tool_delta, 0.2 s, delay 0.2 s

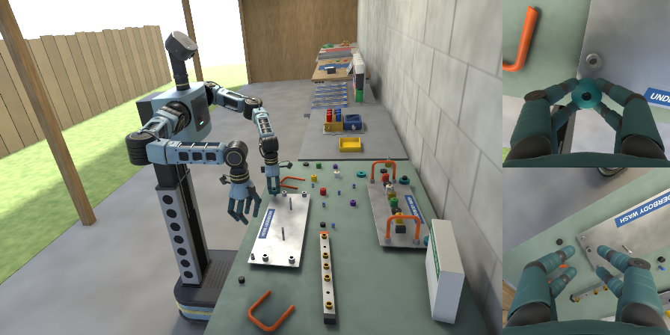R -88 577 862, 1 100 0, 65 0 76, 29, tips 19 -23 131, 19 23 131, -19 23 131, -19 -23 131. L 17 714 1254, 0 100 0, -3 0 -100, 20, tips 19 18 130, 19 -18 130, -19 -17 130, -19 17 129. Base. Camera 1607, -5 43 90, 99 12 0

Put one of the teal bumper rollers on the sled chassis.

R500500500500500500501t500499500i500500500m500500500r500500500 L499500507500500500485t498489496i502518492m502516493r502484493
